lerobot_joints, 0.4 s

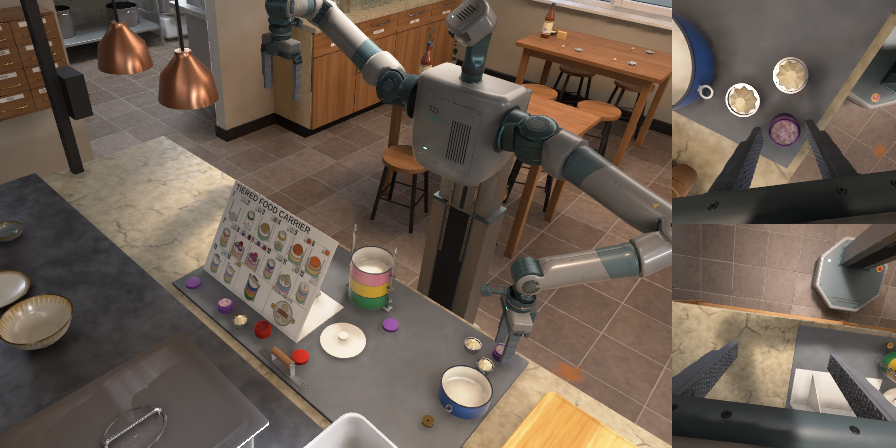R joints 24 112 1 121 -58 101 -151, 336 -500 459, 0 0 -100, 0 100 0, 128. L joints 69 79 -98 127 -111 70 1, 392 427 44, -1 0 -100, -78 -63 0, 61. Torso joints 824. Base. Camera 1393 709 1102, -60 -54 -59, -69 72 4
{"right_j1.pos": 24.0, "right_j2.pos": 112.0, "right_j3.pos": 1.4, "right_j4.pos": 120.7, "right_j5.pos": -58.5, "right_j6.pos": 101.0, "right_j7.pos": -150.6, "right_grip.pos": 100, "left_j1.pos": 68.7, "left_j2.pos": 78.8, "left_j3.pos": -98.0, "left_j4.pos": 126.6, "left_j5.pos": -111.4, "left_j6.pos": 70.0, "left_j7.pos": 1.0, "left_grip.pos": 48, "t1.pos": 823.7, "forward.pos": 0.0, "left.pos": 0.0, "turn_left.pos": 0.0}

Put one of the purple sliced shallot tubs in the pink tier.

{"right_j1.pos": 24.0, "right_j2.pos": 112.0, "right_j3.pos": 1.4, "right_j4.pos": 120.7, "right_j5.pos": -58.5, "right_j6.pos": 101.1, "right_j7.pos": -150.6, "right_grip.pos": 100, "left_j1.pos": 67.7, "left_j2.pos": 78.4, "left_j3.pos": -98.3, "left_j4.pos": 126.0, "left_j5.pos": -112.4, "left_j6.pos": 69.0, "left_j7.pos": 1.3, "left_grip.pos": 48, "t1.pos": 823.7, "forward.pos": 0.0, "left.pos": -0.2, "turn_left.pos": 0.0}
